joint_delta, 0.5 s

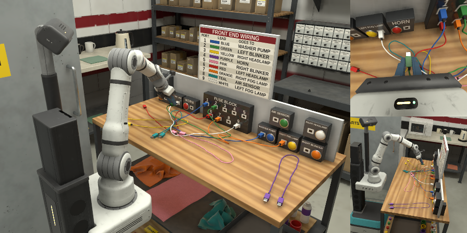R joints -29 15 104 -29 36 51, 603 226 108, 54 -3 -84, -5 -100 0, 17. Torso joints 362. Base. Camera -522 -926 748, 64 65 -41, 71 -70 0

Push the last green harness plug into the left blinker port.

R437576413485522540483 B500500500
